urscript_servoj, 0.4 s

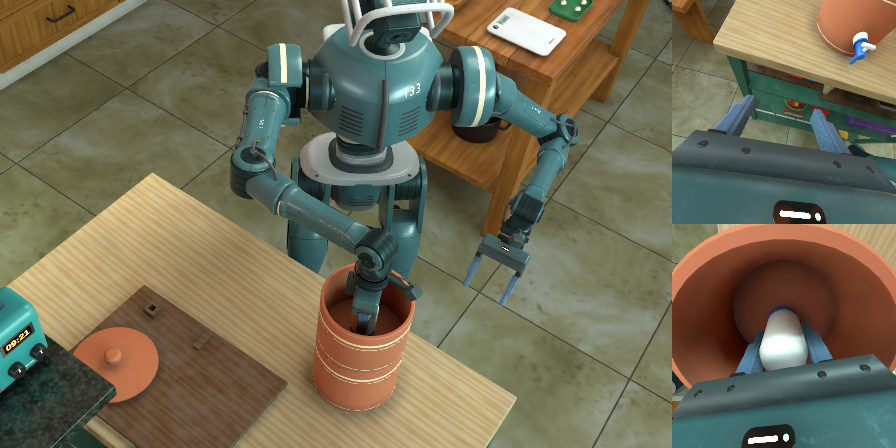R joints 97 14 -93 65 -84 92 -22, 559 -67 225, 0 -1 -100, 96 -29 0, 48. L joints -18 54 -2 129 -125 47 -7, 399 242 83, 60 -45 -67, -60 -80 1, 80. Torso joints 475. Base. Camera 1485 -303 1571, -65 11 -75, 8 99 8
servoj([1.6844, 0.2470, -1.6214, 1.1347, -1.4657, 1.6011, -0.3908]) # right
rq_move(143) # right
servoj([-0.3185, 0.9419, -0.0349, 2.2440, -2.1785, 0.8165, -0.1276]) # left
rq_move(70) # left
set_torso([0.475])
set_base([0.000, 0.000, 0.0000])

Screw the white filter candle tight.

servoj([1.7112, 0.2443, -1.6695, 1.1348, -1.4303, 1.5714, 0.5296]) # right
rq_move(166) # right
servoj([-0.3165, 0.9419, -0.0358, 2.2436, -2.1783, 0.8177, -0.1271]) # left
set_base([0.000, 0.000, -0.0003])
